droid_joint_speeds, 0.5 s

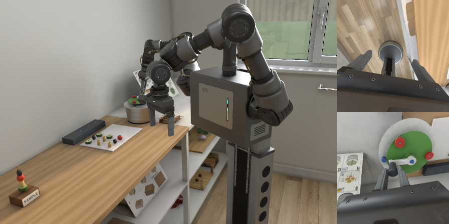R joints 54 138 -74 93 -64 26 111, 49 -778 195, 19 -12 -97, 79 61 8, 26. L joints 154 -1 -138 105 -26 51 -161, 453 56 300, 0 0 -100, 0 -100 0, 110. Torso joints 730. Base. Camera 1014 937 743, -53 -78 -34, -82 57 -4

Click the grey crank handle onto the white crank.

[0.05, -0.01, -0.04, -0.02, 0.01, 0.02, 0.00, 0.99, 0.00, 0.00, 0.00, 0.00, 0.00, 0.00, 0.00, 0.00, 0.000, 0.000, 0.000, 0.000]
